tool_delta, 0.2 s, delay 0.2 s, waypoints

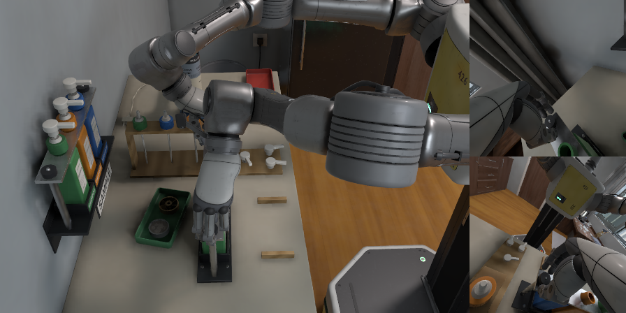R -60 679 830, 0 100 0, 99 0 -15, 29, tips 15 28 134, 26 74 136, 7 73 136, -11 43 71. L -56 679 578, 0 100 0, 17 0 99, 29, tips 15 -28 134, 26 -73 136, 7 -73 135, -11 -43 72. Base. Camera 1638, -1 66 75, 100 2 0

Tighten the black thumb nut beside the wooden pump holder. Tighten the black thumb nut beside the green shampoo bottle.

R500499501500500500494t501503500i499495499m500495499r500500500 L501499499500500500495t500497500i499505500m500504500r500500500 B500500500
